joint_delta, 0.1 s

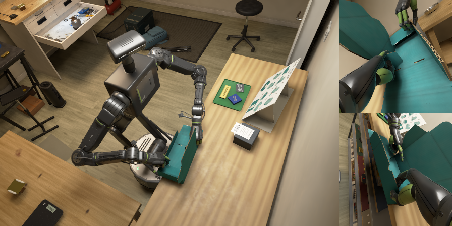R joints -31 56 22 136 68 -59 -26, 324 -292 915, 18 -4 -98, 66 74 9, 16, tips 18 38 120, 22 67 124, 6 71 123, -9 40 61, -21 40 56. L joints 52 29 -82 100 55 -27 1, 421 -77 856, 11 -34 -93, -32 88 -36, 0, tips 26 -85 81, 27 -144 96, 7 -40 64, -10 -38 58, -22 -38 54. Torso joints 452. Base. Camera 751 -705 2138, -36 49 -79, 87 47 -11

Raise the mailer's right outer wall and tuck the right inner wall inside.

R450484536500526534376492t498499501i501495499m500492500r500500497l500500498 L500493493486497484501500t500499499i500508509m500500500r500500500l500500500 B500500500
